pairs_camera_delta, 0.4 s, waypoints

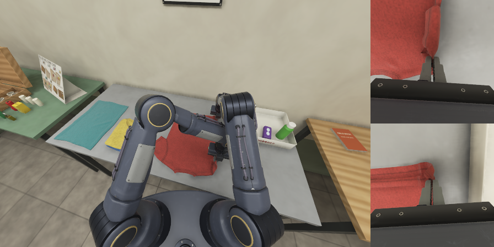R 231 -43 899, 8 39 92, 97 19 -16, 2. L 169 195 672, 0 64 77, 97 20 -16, 4. Base. Head 0 50. Camera 709, 0 -64 -77

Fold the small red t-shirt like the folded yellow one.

R: position x=-19 y=-9 z=-2 grip=-1 | L: position x=-34 y=-15 z=-4 rotation rx=+0.0 ry=-0.1 rz=+0.0 grip=-4 | base forward=+0 left=+0 turn_left=+0.0 | head pan=+0.1 tilt=-0.2
